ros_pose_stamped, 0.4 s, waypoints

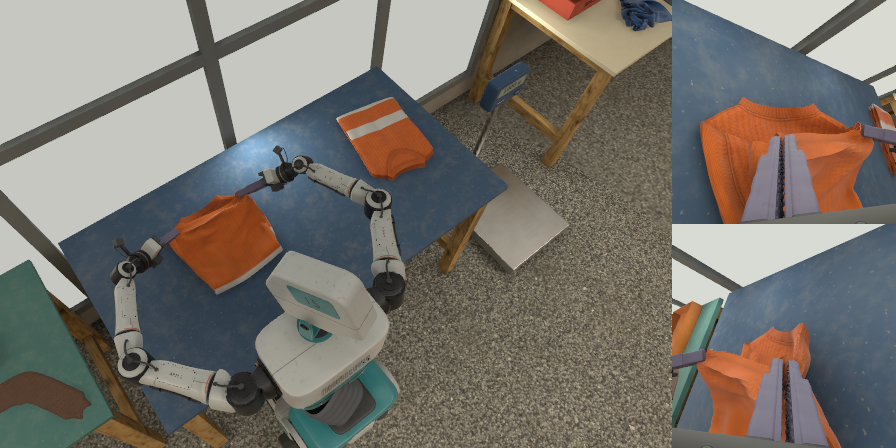R 695 -121 111, 41 76 -50, 16 -60 -79, 5. L 689 153 111, 43 -75 -50, -13 -60 79, 3. Base. Camera -288 250 1684, 38 -31 -87, -60 -80 3
right_pose: {position: {x: 0.6954, y: -0.1206, z: 0.1109}, orientation: {x: -0.866, y: 0.025, z: -0.222, w: 0.448}}
right_gripper: {position: 0.0046}
left_pose: {position: {x: 0.6892, y: 0.1531, z: 0.1114}, orientation: {x: 0.864, y: 0.041, z: 0.230, w: 0.445}}
left_gripper: {position: 0.0031}
base: {forward: 0.0000, left: 0.0000, turn_left: 0.000}

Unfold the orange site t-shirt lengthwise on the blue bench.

right_pose: {position: {x: 0.6965, y: -0.1198, z: 0.1066}, orientation: {x: -0.859, y: 0.039, z: -0.220, w: 0.462}}
right_gripper: {position: 0.0000}
left_pose: {position: {x: 0.6902, y: 0.1529, z: 0.1094}, orientation: {x: 0.864, y: 0.041, z: 0.230, w: 0.446}}
left_gripper: {position: 0.0008}
base: {forward: -0.0001, left: 0.0000, turn_left: 0.000}
